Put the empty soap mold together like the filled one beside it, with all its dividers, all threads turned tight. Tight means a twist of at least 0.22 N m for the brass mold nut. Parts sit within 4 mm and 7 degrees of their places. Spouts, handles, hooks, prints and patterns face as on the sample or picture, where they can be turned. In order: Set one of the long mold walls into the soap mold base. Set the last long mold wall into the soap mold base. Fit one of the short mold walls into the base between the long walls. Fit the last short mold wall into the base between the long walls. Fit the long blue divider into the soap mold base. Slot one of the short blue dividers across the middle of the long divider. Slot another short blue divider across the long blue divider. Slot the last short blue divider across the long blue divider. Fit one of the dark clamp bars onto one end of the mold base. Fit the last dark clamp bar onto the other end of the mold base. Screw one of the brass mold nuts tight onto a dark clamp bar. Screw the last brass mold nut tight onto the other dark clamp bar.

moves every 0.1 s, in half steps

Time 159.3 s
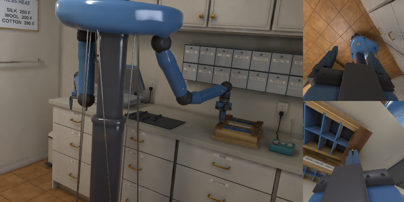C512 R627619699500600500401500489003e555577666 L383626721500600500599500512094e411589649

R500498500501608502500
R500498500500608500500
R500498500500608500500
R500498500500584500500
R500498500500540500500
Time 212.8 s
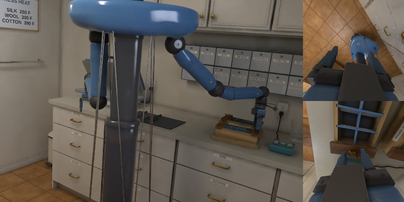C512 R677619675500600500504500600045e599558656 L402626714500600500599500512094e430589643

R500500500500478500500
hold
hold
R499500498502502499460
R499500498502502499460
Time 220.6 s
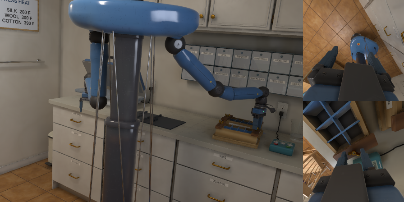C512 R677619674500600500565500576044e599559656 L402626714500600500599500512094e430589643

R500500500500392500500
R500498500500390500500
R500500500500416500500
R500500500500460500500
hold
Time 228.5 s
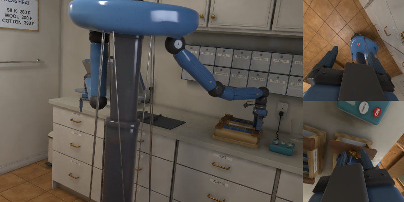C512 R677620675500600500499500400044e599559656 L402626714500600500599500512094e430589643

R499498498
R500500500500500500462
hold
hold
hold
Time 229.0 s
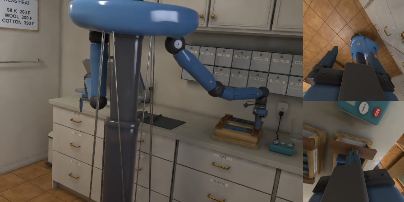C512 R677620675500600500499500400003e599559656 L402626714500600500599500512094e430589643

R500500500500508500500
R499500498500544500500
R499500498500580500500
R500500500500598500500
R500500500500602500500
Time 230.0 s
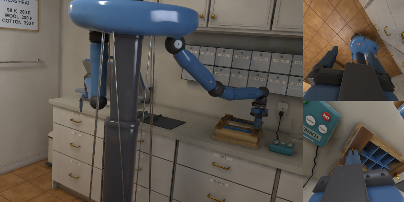C512 R677620674500600500403500475003e599558656 L402626714500600500599500512094e430589643

hold
hold
R500500500500548500500
R500500500500590500500
R500500500500588500500
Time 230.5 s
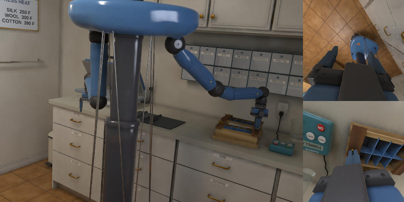C512 R677620674500600499401500512003e599558656 L402626714500600500599500512094e430589643

R500500500500566500500
R500500500500538500500
hold
R500500500500508500500
hold
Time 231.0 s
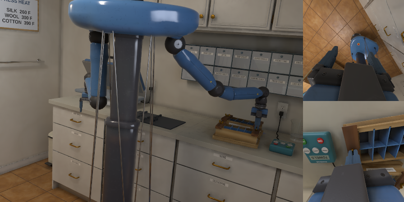C512 R677620674500600499408500540004e599558656 L402626714500600500599500512094e430589643

R500500500500506500520
hold
hold
hold
hold
hold
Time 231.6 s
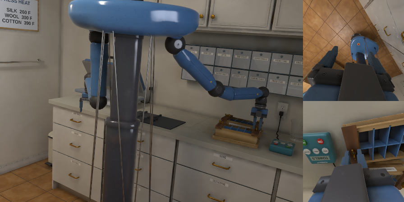C512 R677620675500600499409500542024e599558656 L402626714500600500599500512094e430589643

R499496498
R499486498502500499500
R497474495500500497500
R487460485501500494500
R474450474501500494500
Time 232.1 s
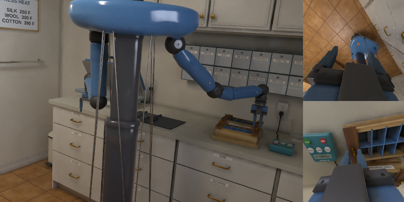C512 R676616674502600500409502542024e597562655 L402626714500600500599500512094e430589643

R459452455501500492500
R446460440500500490500
R437472432500500490500
R437482432500500493500
R446492440500500493500
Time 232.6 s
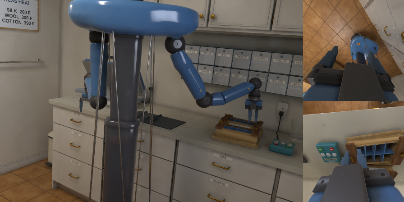C512 R662604657512599501410510542024e581576646 L402626714500600500599500512094e430589643

R456496451500500493500
R469500466
R480500478499500498500
R490500490
hold
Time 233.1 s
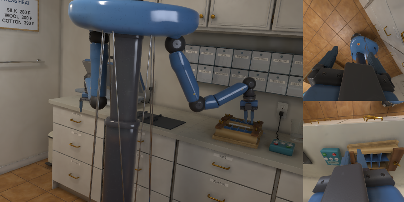C512 R654604649516599501410514542024e573581643 L402626714500600500599500512094e430589643

hold
hold
hold
hold
hold
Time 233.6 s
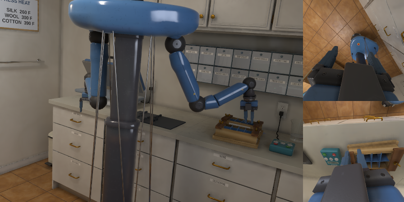C512 R654604649516599501410514542024e573581643 L402626714500600500599500512094e430589643

hold
hold
hold
hold
hold
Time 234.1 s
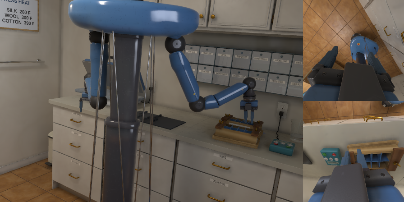C512 R654604649516599501410514542024e573581643 L402626714500600500599500512094e430589643

done
